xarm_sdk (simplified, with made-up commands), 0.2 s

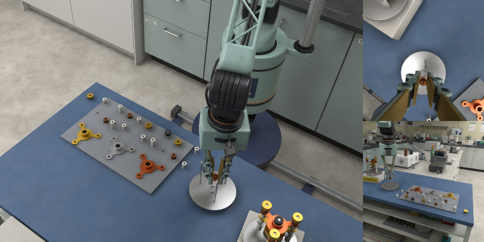R 842 59 963, -1 0 -100, 36 -93 0, 16. Base. Camera 1555 172 1939, -65 -21 -73, -34 94 4
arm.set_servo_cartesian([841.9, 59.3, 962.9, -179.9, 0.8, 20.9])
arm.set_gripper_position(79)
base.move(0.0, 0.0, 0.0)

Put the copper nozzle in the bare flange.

arm.set_servo_cartesian([842.2, 59.3, 924.3, -180.1, 0.2, 20.9])
arm.set_gripper_position(0)
base.move(0.0, 0.1, 0.0)
